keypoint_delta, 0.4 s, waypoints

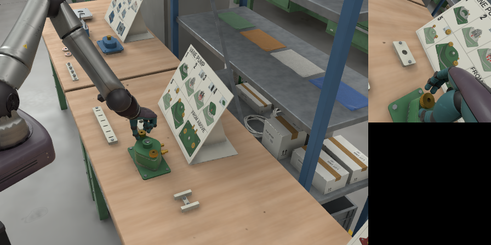R -146 845 1103, 2 100 -1, 53 0 85, 37, tips 15 20 124, 23 73 125, 6 73 125, -10 40 66, -21 39 60. Base. Camera 927, 0 59 81, 100 -1 0

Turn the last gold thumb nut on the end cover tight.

R501500497554500495439501510t500499500i501500500m500501500r500500500l500500500 B500501500
